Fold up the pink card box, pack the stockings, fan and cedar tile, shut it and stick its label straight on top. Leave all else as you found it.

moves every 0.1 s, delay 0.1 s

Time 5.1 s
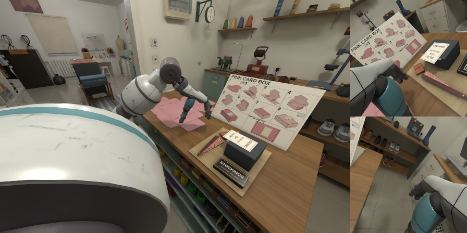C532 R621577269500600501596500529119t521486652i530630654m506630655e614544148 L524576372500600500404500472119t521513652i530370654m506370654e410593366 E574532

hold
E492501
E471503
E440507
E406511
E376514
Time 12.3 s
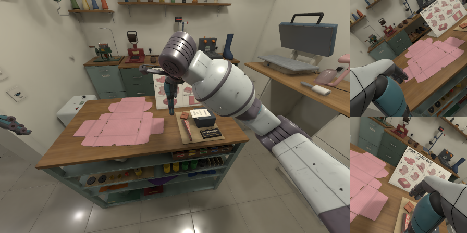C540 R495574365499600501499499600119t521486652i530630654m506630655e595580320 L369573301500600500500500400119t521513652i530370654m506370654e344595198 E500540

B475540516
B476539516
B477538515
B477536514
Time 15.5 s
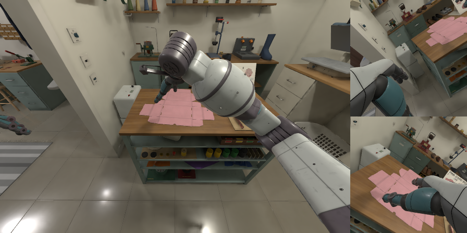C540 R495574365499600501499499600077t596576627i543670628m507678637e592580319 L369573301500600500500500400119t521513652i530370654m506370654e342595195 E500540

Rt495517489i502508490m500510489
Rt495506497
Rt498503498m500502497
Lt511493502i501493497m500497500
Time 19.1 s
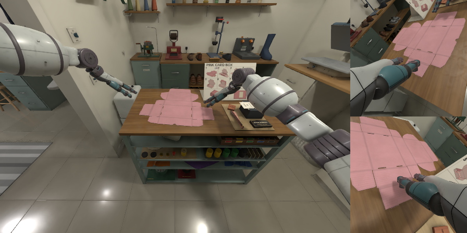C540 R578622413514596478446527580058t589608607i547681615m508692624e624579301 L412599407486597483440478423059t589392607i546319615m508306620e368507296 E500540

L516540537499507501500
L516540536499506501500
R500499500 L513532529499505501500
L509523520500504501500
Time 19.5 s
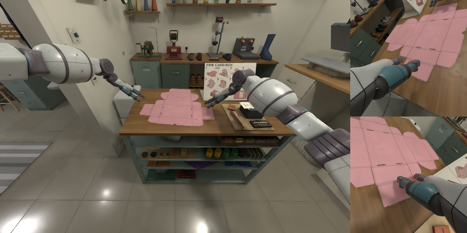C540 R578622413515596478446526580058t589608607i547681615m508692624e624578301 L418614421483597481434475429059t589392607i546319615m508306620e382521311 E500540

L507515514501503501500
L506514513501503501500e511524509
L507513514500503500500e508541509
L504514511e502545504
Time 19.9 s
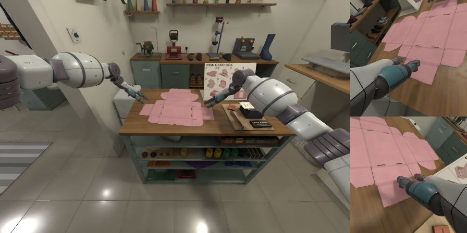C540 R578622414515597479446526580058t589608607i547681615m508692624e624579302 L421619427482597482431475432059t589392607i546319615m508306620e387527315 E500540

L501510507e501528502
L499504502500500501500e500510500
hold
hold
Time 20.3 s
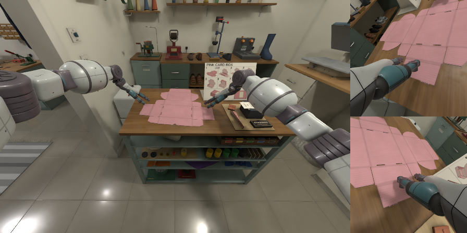C540 R578622413515597478446526580058t589608607i547681615m508692624e624578301 L421622429481597482431474433059t589392607i546319615m508306620e388539316 E500540

hold
hold
R500501501 L501501501
hold
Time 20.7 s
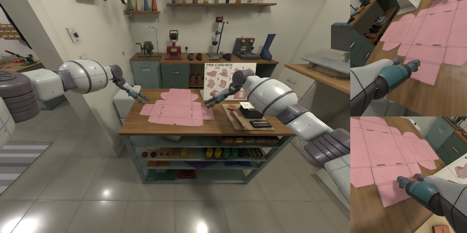C540 R578622413515597478446526580058t589608607i547681615m508692624e624578301 L421622429481597482431474433059t589392607i546319615m508306620e388539316 E500540

Le500504500
hold
hold
R502512500 L502512501e500520499
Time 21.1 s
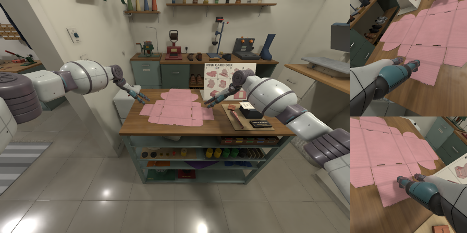C540 R578622414515597478446526580058t589608607i547681615m508692624e624578301 L422622429481597482431474433059t589392607i546319615m508306620e388540317 E500540

R505523500 L505523502e502541499
R505526499 L503528500e501538497
R502519498 L501520498e499518498
R500510492 L499509493e493501496
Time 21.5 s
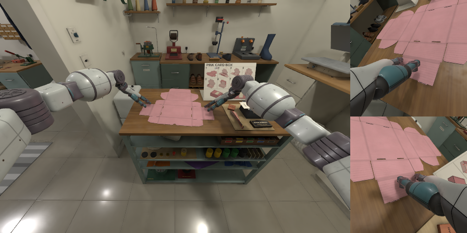C540 R579630413515597478446526580058t589608607i547681615m508692623e624581300 L423630429482597482431474433059t589392607i546319615m508306620e388552316 E500540

R499507486 L499505486e486495493
R500506479499499500500m501501499 L499504476e475485486
R500505473498498500500 L499504465499499500500m501502503e466475479
R501502468498497500500m502499501 L499502457499498500500m502504506e464468476
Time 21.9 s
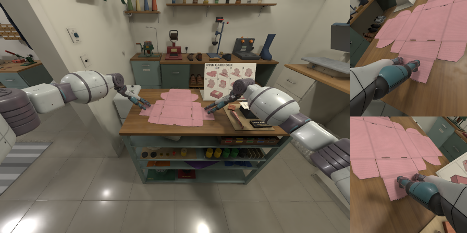C540 R579632406514597481445524580060t589608607i547681615m506696617e630584293 L423632420482597483431475432061t589392607i546319615m506303616e378547310 E500540

R501501467498497499500m502497503 L500501453499498500500e468467477
R501501468498497499500m503497503 L500501453498498500500m503505507e471473476
R501503468497497499500m502498501 L500502455498498500500m503505507
R501503468m502499499 L499503456497498500500
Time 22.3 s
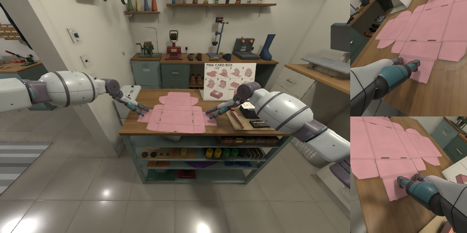C540 R579631395515597482442523578059t589608607i547681615m507693621e637584287 L423631404483597483433476430060t589392607i546319615m508305619e368537302 E500540

R501503468497498499500m502500498 L499503456497498500500m502505506
R501503468497497499500m502501497 L500502455497497501500
R502503467497497499500m502502496 L500502455
R502503467497497499500m502502495 L500502455497498501500m502505506e480495475
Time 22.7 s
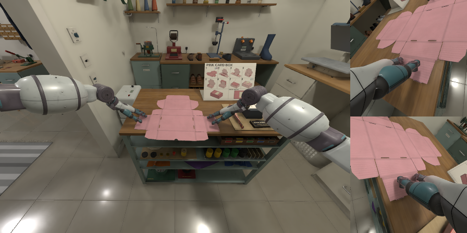C540 R580631382515597482440523576059t589608607i547681615m508694621e644584277 L423631386484597483436477427059t589392607i546319615m508306620e357532291 E500540

R501502468497497499500m502503494 L500503456497498501500e480499474
R500502476m502503494 L499503467
R500502485m501503493 L499503481m501504505
R500502494m501503493
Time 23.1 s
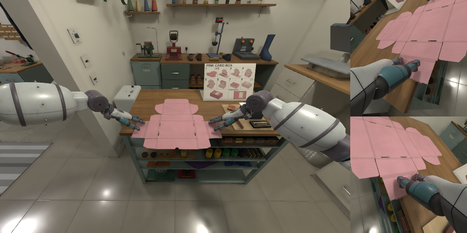C540 R581632371516597482438524575060t589608607i547681615m509696617e650583269 L423632371485597483438477425059t589392607i546319615m509306620e349532281 E500540

Rm501503493 L500503499
Rm500502494
Rm500502494 L499503500
R499500500m500502494 L499502501
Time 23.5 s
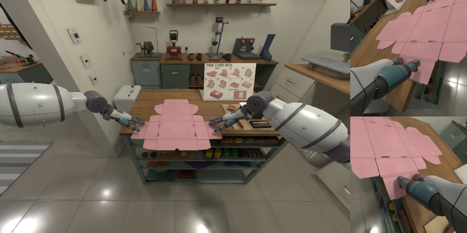C540 R581632370516597481438525574061t589608607i547681615m509698615e651582268 L423632370485597482438477425059t589392607i546319615m508306620e348531279 E500540

R498491498499499500500m500502494 L499491500
R494479495m500502494 L498477498
R488480481500498501500m499500499 L493467486498500501500
R480493464502497502500m499497504 L488466472m499497497
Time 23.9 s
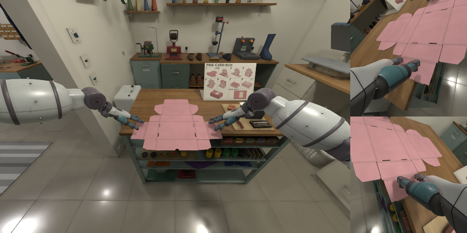C540 R579627368516597481437525574061t589608607i547681615m509698615e651581268 L423626369484597481438475426057t589392607i546319615m509310625e347530277 E500540

R476504453503497503500m499497504 L484469460m499496496e477498459
R474506451503497504500m500499501e517494471 L484470456
R474507452503497504500e516492472 L483472456
R475508452503497504500 L483472457
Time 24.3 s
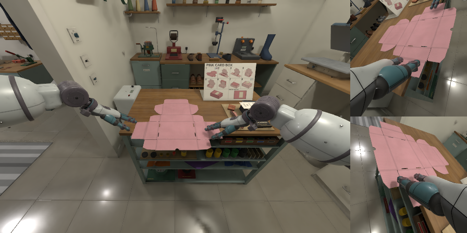C540 R569628350513598486433519572058t589608607i547681615m508691625e657579259 L417613353484597481438475426058t589392607i546319615m508307622e339528262 E500540

R475508452503497504500 L483472456
R475508452503497504500 L484472456
R475507452503497504500 L488480469
R475508452503496504500
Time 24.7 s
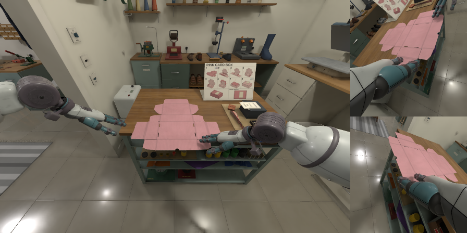C540 R558631328508599492429511569058t589608607i547681615m508691625e663575246 L410601334484597482438475426058t589392607i546319615m508307622e330532238 E500540

R475508453503496504500 L499499499
R476509455503497504500
R483506468502498503500
R492502485
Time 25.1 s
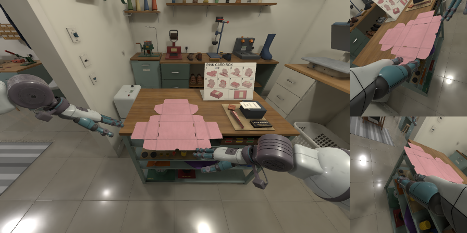C540 R549634311504600497426505567058t589608607i547681615m508691625e665573239 L409601333483597480438474426058t589392607i546319615m508307622e330532237 E500540

hold
hold
hold
hold
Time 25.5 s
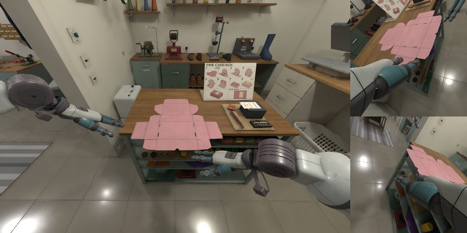C540 R548634310503600497425504566058t589608607i547681615m508691625e665573238 L409601334483597480438474426058t589392607i546319615m508307622e330532238 E500540

hold
hold
L499500500
hold
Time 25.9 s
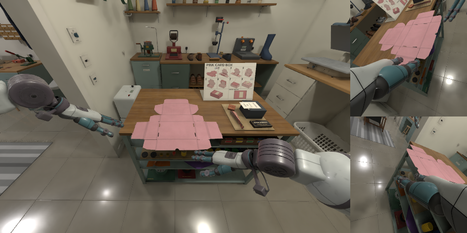C540 R548634310503600497425504566058t589608607i547681615m508691625e665573238 L409601334483597480438474426058t589392607i546319615m508307622e330532238 E500540

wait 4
L499500500500499500500
L498500499
L497500499500499499500
L496500499500499498500
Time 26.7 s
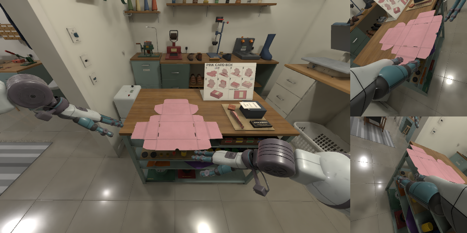C540 R548634310503600497425504566058t589608607i547681615m508691625e665573238 L409601333484597480439474425058t589392607i546319615m508307622e330532237 E500540

L495500499500498498500
L494500499500497498500
L494500499500497498500
L493500499499497498500
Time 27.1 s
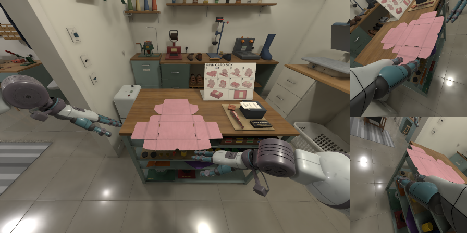C540 R548634310503600497425504566058t589608607i547681615m508691625e665573238 L407601333487597480440476424058t589392607i546319615m508307622e329533235 E500540

L492501498499497497500e499501491
L492501498500497497500e499501489
L491501498500497497500e499502487
L491502498500496496500e498506487
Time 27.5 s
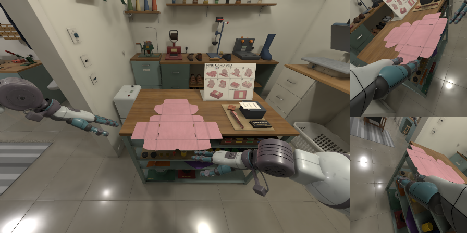C540 R548634310503600497425504566058t589608607i547681615m508691625e665573238 L404601333491597479442478422058t589392607i546319615m508307622e329535231 E500540

L491501498500496495500e499508487
L491501498500496495500e498508487
L491503497499495495500e498509487
L492503497499495494500e498510486
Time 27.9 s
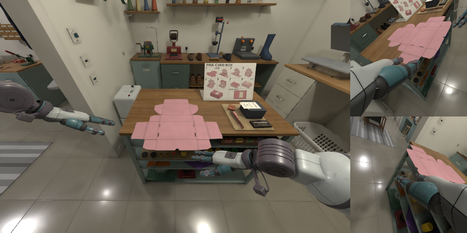C540 R548634310503600497425504566058t589608607i547681615m508691625e665573238 L400602331500598478446482418058t589392607i546319615m508307622e328538224 E500540

L492504498500495494500
L492503498500495493500
L493504498500495493500
Re500500500 L495505499500495492500e500517486
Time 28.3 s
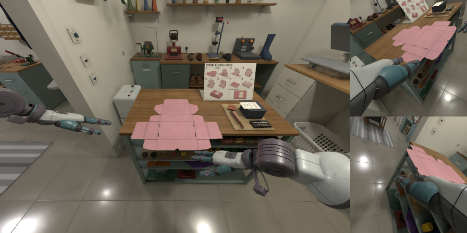C540 R548634310503600497425504566058t589608607i547681615m508691625e665573238 L398603331509597478450485415058t589392607i546319615m508307622e327541220 E500540

L497506499500495491500e500520487
L498506501501495490500e501525486
L499508501500494489500e501527486
L500507502500495489500e502525490
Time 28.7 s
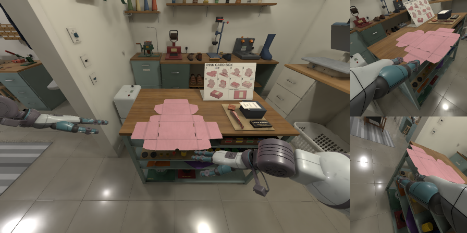C540 R548634310503600497425504566058t589608607i547681615m508691625e665573238 L397605330521596479454491412058t589392607i546319615m508307622e327548215 E500540

L502508502500495489500e502524489
L505506503501496489500e503524491
L507507504501496489500e504526493
L510507506501496488500e505528496
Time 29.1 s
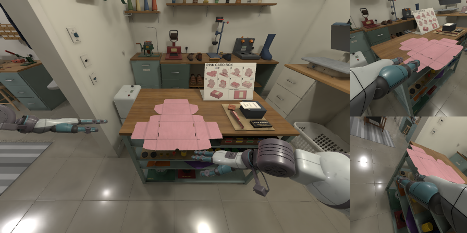C540 R548634310503600497425504566058t589608607i547681615m508691625e665573238 L398607331537591482459498409058t589392607i546319615m508307622e328557211 E500540

L512508507501497488500e506530499
L515507508501497487500e507531500
L517506509501497487500e508531502
L520506511501498487500e509532506
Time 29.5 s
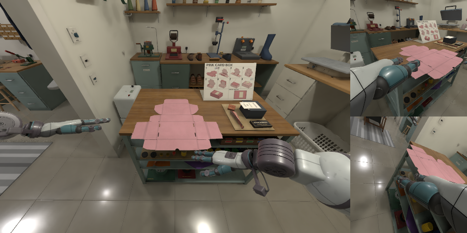C540 R548634310503600497425504566058t589608607i547681615m508691625e665573238 L403609334552584485464506407058t589392607i546319615m508307622e331569211 E500540

L522505512501499487500e510532509
L525504513501499487500
L526503514501500488500
L528502514501501489500e512528516
